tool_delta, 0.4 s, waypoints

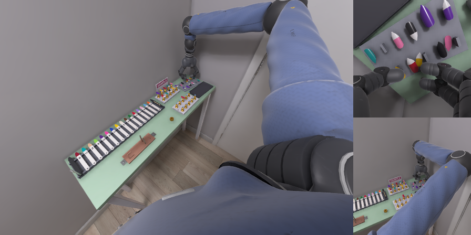R 94 536 875, 2 100 7, -99 3 -13, 26, tips 0 -25 159, 15 24 160, -15 24 160. Base. Camera 572, 0 77 64, 100 0 0

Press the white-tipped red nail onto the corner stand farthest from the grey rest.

R497497511505503555499t500500500i500500500m500500500 B500500500
